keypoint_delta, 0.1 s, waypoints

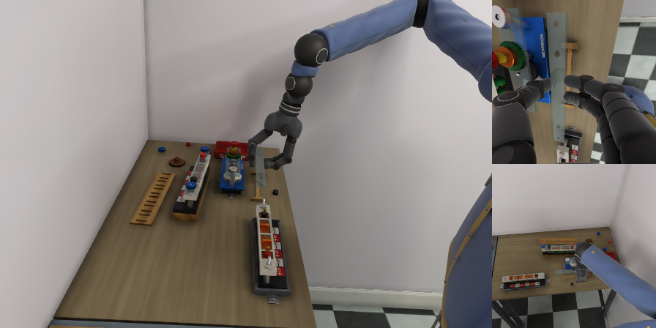R 112 539 1086, -22 98 0, 98 22 -1, 19, tips 0 -49 177, 15 -8 164, -15 -7 163. Base. Camera 611, 3 45 89, 100 -8 0

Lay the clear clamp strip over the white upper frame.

R499470470516503500488497500t500511498i500495497m500497498 B500500500
